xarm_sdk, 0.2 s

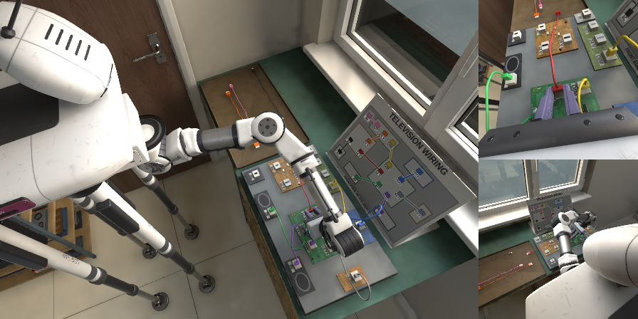R 645 -289 72, 0 71 -71, 100 0 0, 20. Base. Camera 377 -591 1006, 11 54 -83, 93 -36 -11
arm.set_servo_cartesian([645.3, -288.9, 72.3, 179.9, -44.9, 89.9])
arm.set_gripper_position(154)
base.move(0.0, 0.0, 0.0)

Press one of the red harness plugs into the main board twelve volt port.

arm.set_servo_cartesian([646.3, -289.2, 67.3, 180.1, -44.7, 89.7])
arm.set_gripper_position(0)
